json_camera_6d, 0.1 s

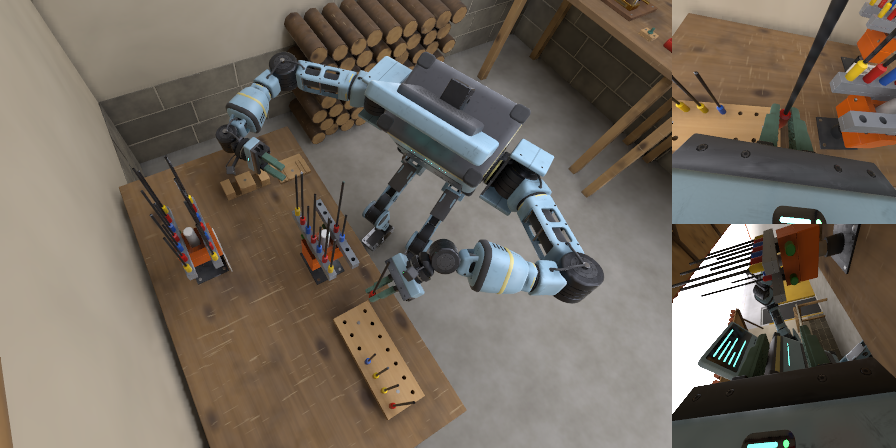R -169 -160 1134, 82 53 -22, -6 46 88, 44. L 96 183 967, -81 50 31, -36 -84 42, 14. Base. Camera 1876, 7 -46 -88
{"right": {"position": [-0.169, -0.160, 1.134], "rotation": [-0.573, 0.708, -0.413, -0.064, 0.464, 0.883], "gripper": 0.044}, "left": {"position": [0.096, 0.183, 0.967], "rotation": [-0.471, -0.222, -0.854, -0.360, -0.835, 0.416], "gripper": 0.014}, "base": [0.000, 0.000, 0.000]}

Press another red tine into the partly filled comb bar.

{"right": {"position": [-0.169, -0.160, 1.134], "rotation": [-0.573, 0.707, -0.413, -0.064, 0.464, 0.883], "gripper": 0.044}, "left": {"position": [0.100, 0.132, 0.960], "rotation": [-0.479, -0.226, -0.848, -0.343, -0.841, 0.418], "gripper": 0.000}, "base": [0.000, 0.000, 0.000]}
